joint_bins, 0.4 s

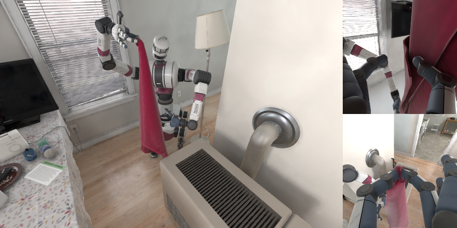R joints 140 18 121 55 116 66 -110, 647 21 1469, 38 89 -26, 93 -35 13, 0, tips 0 -10 144, 23 78 145, 0 6 147, -23 78 145. L joints 132 21 10 89 65 -85 119, 591 89 946, -9 -100 3, 100 -9 1, 46, tips 0 33 145, 23 -101 131, 0 -31 147, -23 -102 129. Torso joints 118. Camera 1455 346 1615, -80 -16 -57, -18 98 -3

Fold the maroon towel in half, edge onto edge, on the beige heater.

128 128 128 128 128 128 128 0 128 128 128 128 128 128 128 128 128 128 128 128 122 124 132 111 130 125 138 93 128 128 128 128 128 128 128 128 128 128 128 128 128
